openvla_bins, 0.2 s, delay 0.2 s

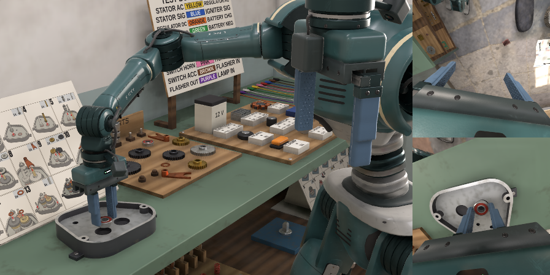R -215 165 1263, 3 94 33, -64 27 -72, 33. L 136 -2 662, 0 94 33, 33 31 -89, 110. Base. Camera 635, 0 -94 -33

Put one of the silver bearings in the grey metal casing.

128 128 128 128 128 128 2 128 128 128 128 128 128 255 128 128 128
